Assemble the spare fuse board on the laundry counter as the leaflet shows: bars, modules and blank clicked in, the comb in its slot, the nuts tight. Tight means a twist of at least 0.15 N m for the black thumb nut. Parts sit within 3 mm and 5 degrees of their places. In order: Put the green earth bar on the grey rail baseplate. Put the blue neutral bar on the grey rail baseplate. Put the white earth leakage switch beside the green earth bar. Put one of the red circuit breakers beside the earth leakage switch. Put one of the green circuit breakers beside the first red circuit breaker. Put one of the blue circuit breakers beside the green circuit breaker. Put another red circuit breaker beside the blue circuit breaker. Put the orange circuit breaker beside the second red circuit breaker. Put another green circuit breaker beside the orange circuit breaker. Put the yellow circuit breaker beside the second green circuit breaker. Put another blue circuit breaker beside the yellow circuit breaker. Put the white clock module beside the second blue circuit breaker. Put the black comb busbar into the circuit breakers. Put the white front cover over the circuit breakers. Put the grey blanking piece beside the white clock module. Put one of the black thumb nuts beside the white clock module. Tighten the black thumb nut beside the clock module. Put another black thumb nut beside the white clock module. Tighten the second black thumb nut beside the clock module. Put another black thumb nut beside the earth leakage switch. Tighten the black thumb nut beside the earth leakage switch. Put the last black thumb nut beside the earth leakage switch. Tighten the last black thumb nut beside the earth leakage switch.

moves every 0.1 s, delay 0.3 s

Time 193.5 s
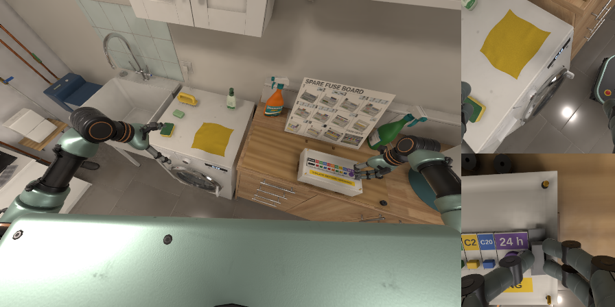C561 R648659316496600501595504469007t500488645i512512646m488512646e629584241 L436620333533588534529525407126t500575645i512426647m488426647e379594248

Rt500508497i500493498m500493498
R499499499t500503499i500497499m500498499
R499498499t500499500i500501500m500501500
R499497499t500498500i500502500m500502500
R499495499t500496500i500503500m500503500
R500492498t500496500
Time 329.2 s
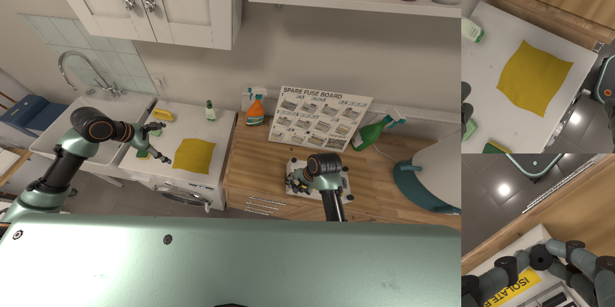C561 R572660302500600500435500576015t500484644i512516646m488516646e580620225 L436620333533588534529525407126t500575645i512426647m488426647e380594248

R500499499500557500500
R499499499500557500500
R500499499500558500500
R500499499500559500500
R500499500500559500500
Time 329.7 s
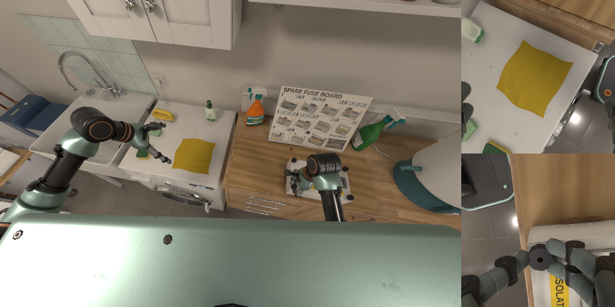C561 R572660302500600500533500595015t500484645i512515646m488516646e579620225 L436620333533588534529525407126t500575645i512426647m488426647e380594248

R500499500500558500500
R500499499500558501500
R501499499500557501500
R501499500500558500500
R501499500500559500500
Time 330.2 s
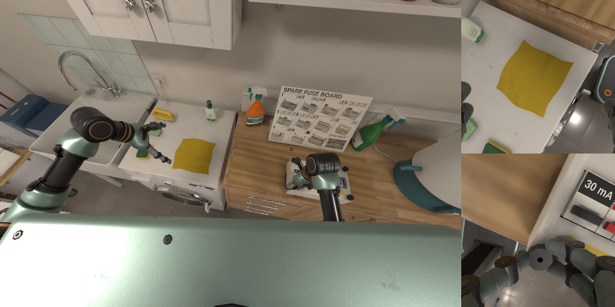C561 R572660302500600500598500519015t500484645i512515646m488516646e578621225 L436620333533588534529525407126t500575645i512426647m488426647e380594248

R501499499500558500500
R501499499500558500500
R501499499500554500500
R501499499500535500500
R501499499500513500500
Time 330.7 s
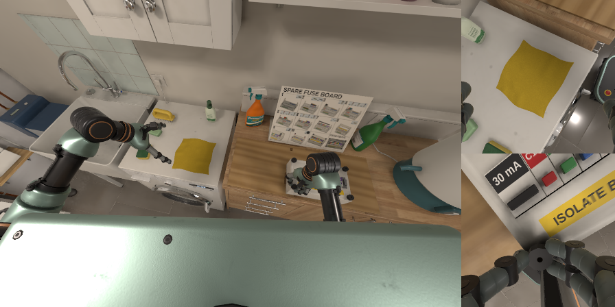C561 R572660303500600500567500426015t500483645i512515646m488515646e578621225 L436620333533588534529525407126t500575645i512426647m488426647e380594248

hold
hold
R500499499500498500500t500506498i500496499m500495499
R500499498500493500500t500502499i500499499m500498499
R500499498500474500500t500499500i500501500m500501500
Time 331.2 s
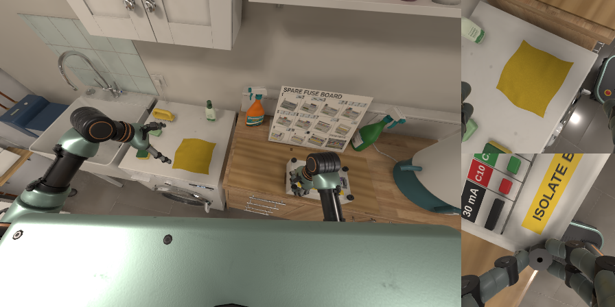C561 R572660303500600500531500405015t500483645i512515646m488515646e578621225 L436620333533588534529525407126t500575645i512426647m488426647e380594248

R500499498500454500500t500498500i500502500m500502500
R500499498500443500500t500497500i500503500m500504500
R500499498500441500500t500497500i500504500m500504500
R500500498500442500500i500503500
R500500498500442500500m500502500
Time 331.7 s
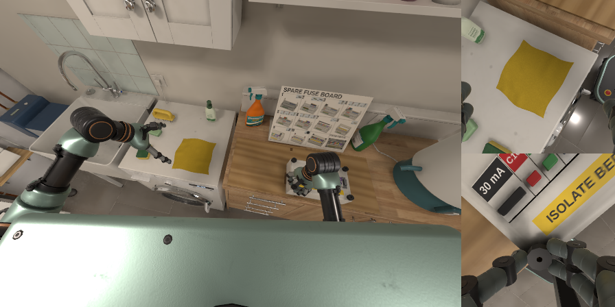C561 R572660302500600500569500428019t500481645i512517646m488517646e578621225 L436620333533588534529525407126t500575645i512426647m488426647e380594248

R501500499501442500500t500499500i500501500
R501499499501442500500t500499500i500501500m500501500
R501499498500441500500
R501499498500442500500
R501499499500443500500
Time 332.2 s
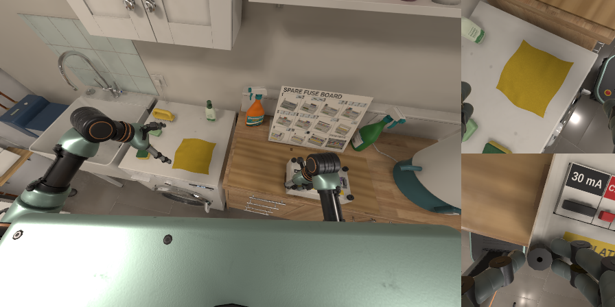C561 R572660302500600500597500523025t500478645i512520646m488521646e578621225 L436620333533588534529525407126t500575645i512426647m488426647e380594248

R501499499500443500500
R501500499500441500500
R501500499501442500500
R501499499501441500500
R501499499500441500500
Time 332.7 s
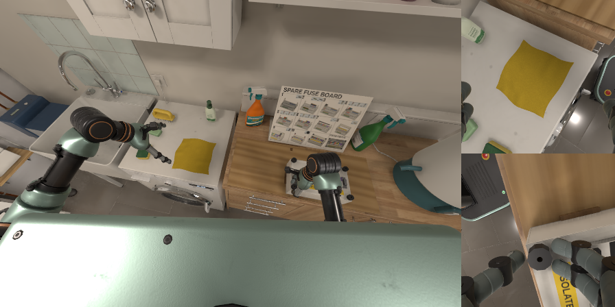C561 R572660302500600500529500596026t500478645i512521646m488521646e579621225 L436620334533588534529525407126t500575645i512426647m488426647e380594248

R501499499500443499500
R501500499500443500500
R501499499500441500500
R501499500501442500500
R501499500501442500500
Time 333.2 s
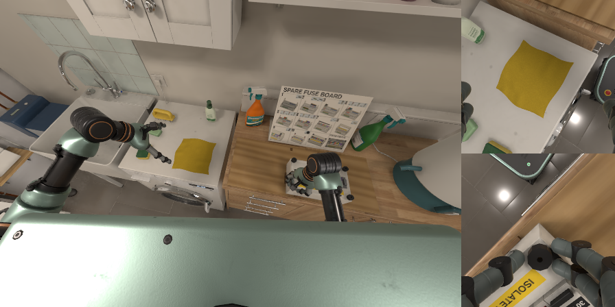C561 R572660302500600500431500573026t500478645i512521646m488521646e579620225 L436620334533588534529525407126t500575645i512426647m488426647e380594248

R501500500500442500500
R500500500500441499500
R500499500501441499500
R500499499500443500500
R500499499500442500500
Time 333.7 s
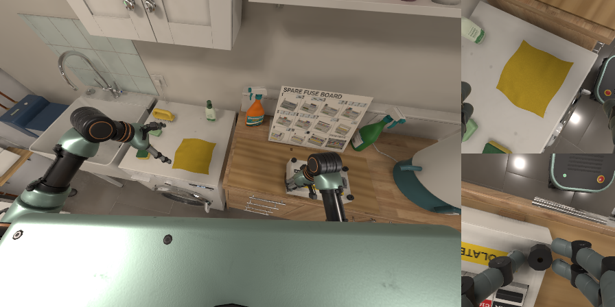C561 R572660302500600500403500477026t500478645i512521646m488521646e580620225 L436620334533588534529525407126t500575645i512426647m488426647e380594248

R500500499500441500500
R500500499501445500500
R500499499500465500500
R500499499500486500500
hold
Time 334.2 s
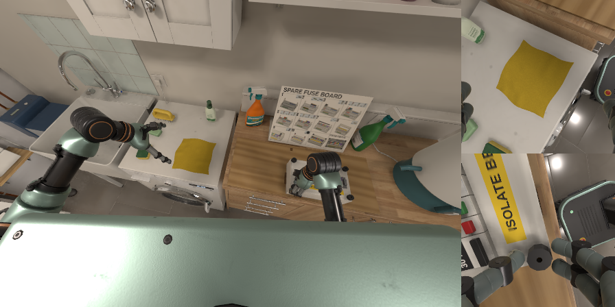C561 R572660302500600500470500405026t500478645i512521646m488521646e579621225 L436620334533588534529525407126t500575645i512426647m488426647e380594248

hold
R501499499500501500500t500504500i500496500m500496500
R501499499500503500500t500505500i500495500m500495500
R501499500500505500500t500505500
R500499499500509500500t500501500i500499500m500499500
R500499499500527500500t500503499i500499499m500498499
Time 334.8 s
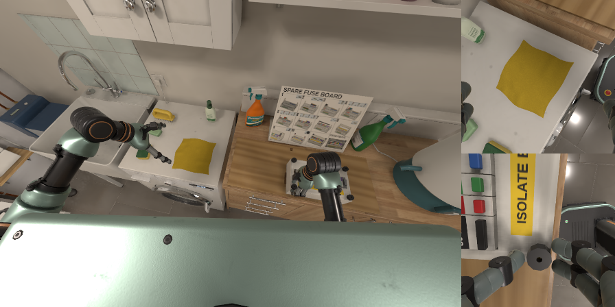C561 R572660302500600500491500400025t500479645i512520646m488520646e579621226 L436620333533588534529525407126t500575645i512426647m488426647e380594248

R501500499500546500500t500504498i500498499m500496499
R502500498500556500500t500503498m500498499
R501499498500557500500t500503498i500497499m500498499
R501499498500557500500t500504499m500497499
R501499498500559500500t500505499i500496499
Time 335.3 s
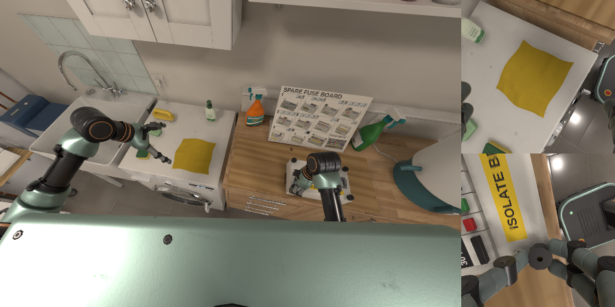C561 R572660303500600500454500411017t500483645i512517646m488517646e579621226 L436620333533588534529525407126t500575645i512426647m488426647e380594248

R501499498500558500500t500506498m500496499
R500499498500558501500t500507497i500495498m500495498
R500499498500559501500
R500499498500558500500t500508497i500494498m500494498
R500499498500558500500
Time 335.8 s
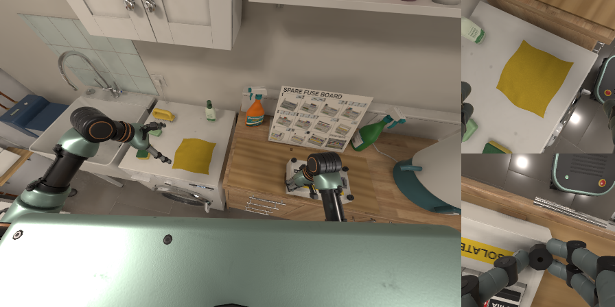C561 R572660302500600500400500493016t500483645i512516646m488516646e579620225 L436620333533588534529525407126t500575645i512426647m488426647e380594248

R499499498500557500500t500507498
R499499498500558500500
R499499499500558500500
R500499499500558501500
R500499499500559501500
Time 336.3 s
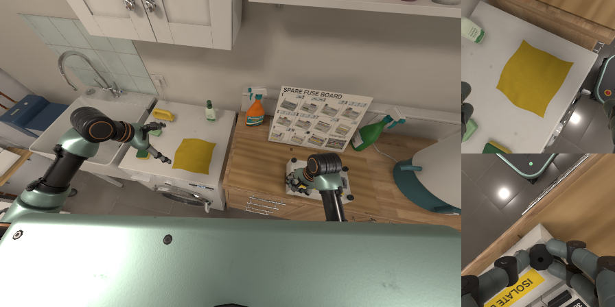C561 R572660302500600500444500583015t500484644i512516646m488516646e579620225 L436620333533588534529525407126t500575645i512426647m488426647e380594248

R500499499500558500500
R499499499500558500500
R500499500500557500500
R500499500500558500500t500506498
R500499500500559500500t500507497
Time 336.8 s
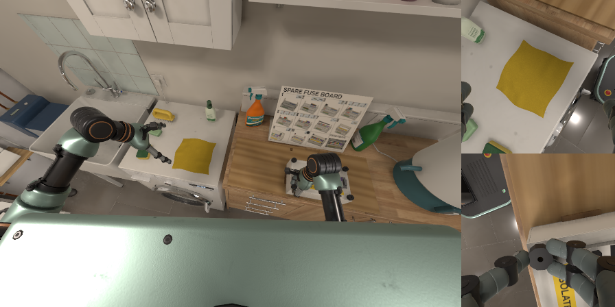C561 R572660302500600500543500590015t500484645i512516646m488516646e579620225 L436620333533588534529525407126t500575645i512426647m488426647e380594248

R500499500500559500500
R500499500500558501500
R501499500500557501500
R501499499500558500500t500506498
R501499499500559500500t500507497
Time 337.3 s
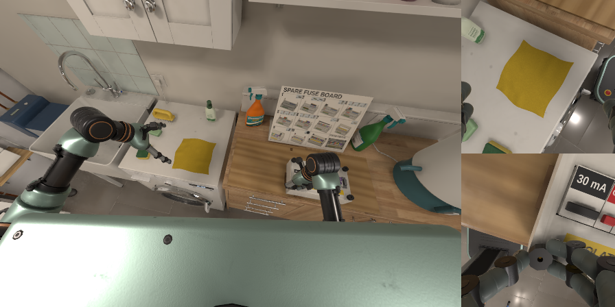C561 R572660302500600500600500508015t500484645i512516646m488516646e577621225 L436620333533588534529525407126t500575645i512426647m488426647e380594248

R501499499500559500500
R501499499500554500500
R501499499500535500500
Rt500506498i500496499m500496499
R501499499500502500500t500505499i500497499m500497499
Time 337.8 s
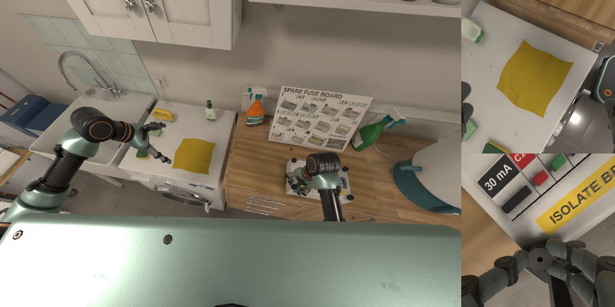C561 R572660302500600500558500419015t500483645i512516646m488515646e578621225 L436620333533588534529525407126t500575645i512426647m488426647e380594248

hold
Rt500504499m500497499
R500499499500498500500t500501499i500499500m500499500
R500499498500493500500t500499500i500501500m500501500
R500499498500473500500t500498500i500502500m500502500
R500499498500453500500t500497500i500503500m500504500
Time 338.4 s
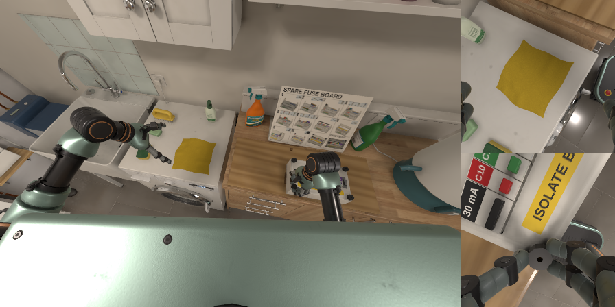C561 R572660303500600500531500405016t500483645i512516646m488516646e578621225 L436620333533588534529525407126t500575645i512426647m488426647e380594248

R500499498500443500500m500503500
R500499498500440500500
R500499498501439500500i500501500m500501500
R500500498501441500500t500499500i500501500m500501500
R501500498500441500500i500502500m500502500
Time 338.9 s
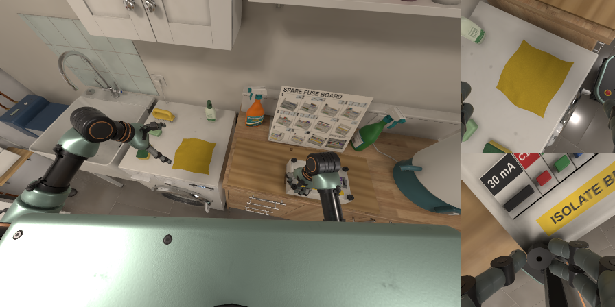C561 R572660302500600500577500436022t500480645i512519646m488519646e578621225 L436620333533588534529525407126t500575645i512426647m488426647e380594248

R501499498500440500500t500499500
R502499498500440500500t500499500
R502500498500441500500
R502500499501441500500
R502499499501439500500
